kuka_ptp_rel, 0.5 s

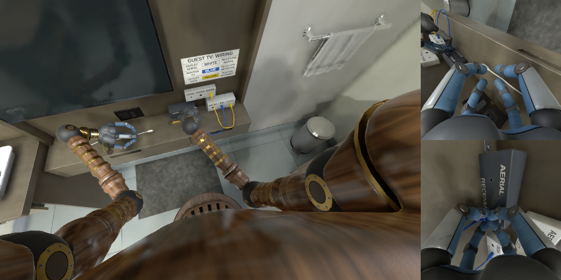R joints 6 2 -34 102 -26 -62 80, 712 -42 50, 75 -5 -66, 42 -72 55, 2, tips 0 -17 175, 6 -4 169, -4 5 169, -19 4 177. L joints 11 15 21 91 42 -113 -46, 629 304 68, 18 -69 -71, -81 30 -50, 32, tips 0 26 179, 25 0 178, 0 -26 179, -26 0 179. Torso joints 376. Base. Camera 95 -15 870, 44 -12 -89, -26 -97 0

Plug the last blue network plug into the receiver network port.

R: PTP_REL {A1 -0.37, A2 1.05, A3 -0.14, A4 -0.64, A5 0.02, A6 -1.34, A7 0.84}
R: GRIP(0.3)
L: PTP_REL {A1 0.00, A2 0.04, A3 -0.01, A4 -0.08, A5 -0.03, A6 0.02, A7 -0.01}
L: GRIP(32.6)
